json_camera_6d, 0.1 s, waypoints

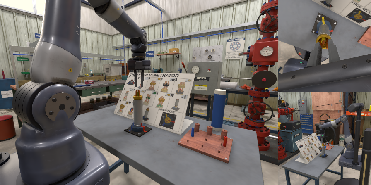R 0 -40 652, 1 98 18, 100 -2 3, 17. Base. Camera 319, -1 -98 -18
{"arm": {"position": [0.000, -0.040, 0.652], "rotation": [-0.035, -0.182, 0.983, 0.999, -0.018, 0.032], "gripper": 0.017}, "base": [0.000, 0.000, 0.000]}

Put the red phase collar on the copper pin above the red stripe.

{"arm": {"position": [0.023, -0.070, 0.635], "rotation": [-0.038, -0.181, 0.983, 0.999, -0.019, 0.036], "gripper": 0.023}, "base": [0.000, 0.000, -0.001]}
